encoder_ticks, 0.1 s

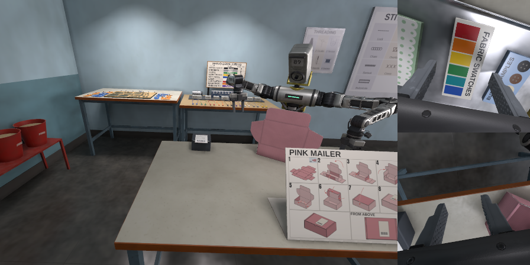R joints 122 60 -110 98 -67 91 -4, 435 -291 213, 0 14 -99, -65 76 10, 50. L joints 108 73 -119 108 -89 78 -29, 396 364 56, 0 0 -100, 89 46 0, 78. Torso joints 349. Base. Camera 1604 154 541, -77 -51 -39, -56 83 4
3440,2736,792,3167,1283,3083,2004,50,3280,2880,695,3280,1038,2932,1719,78,349,0,0,2048

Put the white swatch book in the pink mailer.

3440,2736,792,3167,1283,3083,2004,50,3231,2870,681,3268,1010,2875,1723,76,349,0,0,2048
